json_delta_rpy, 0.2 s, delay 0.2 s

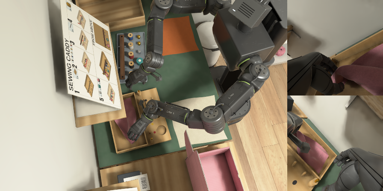R 595 35 148, 3 1 -100, 100 7 3, 59, tips 13 4 105, 17 75 106, 3 75 105, -11 76 102, -23 77 91. L 684 242 41, 30 16 -94, -83 -44 -34, 29, tips 13 -20 104, 18 -62 105, 3 -62 105, -10 -59 103, -24 -62 92. Base. Camera 674 594 1458, -7 -35 -93, -95 30 -4

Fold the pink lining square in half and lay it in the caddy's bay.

{"left": {"position": {"x": 0.8, "y": -0.3, "z": 0.7}, "grip": 0.22, "thumb": {"thumb_x": 0.1, "thumb_y": -2.0, "thumb_z": 0.1}, "index": {"index_x": 0.0, "index_y": 3.1, "index_z": 0.1}, "middle": {"middle_x": 0.0, "middle_y": 2.6, "middle_z": 0.0}, "ring": {"ring_x": 0.0, "ring_y": 2.8, "ring_z": 0.0}, "little": {"little_x": -0.1, "little_y": 2.8, "little_z": 0.0}}}
